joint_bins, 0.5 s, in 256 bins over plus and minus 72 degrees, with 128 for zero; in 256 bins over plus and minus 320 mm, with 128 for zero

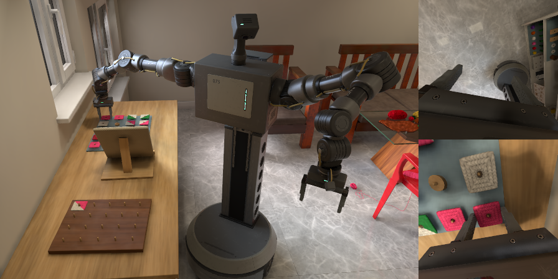R joints 79 101 -136 45 -45 38 14, 31 -874 30, 0 0 -100, 57 -82 0, 55. L joints -34 130 17 110 -56 23 135, 447 481 229, 0 0 -100, 0 -100 0, 110. Torso joints 718. Base. Camera 1340 531 947, -76 -40 -51, -47 88 1

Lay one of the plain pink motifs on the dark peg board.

114 137 168 142 104 109 119 92 128 128 128 128 128 128 128 255 128 128 128 128
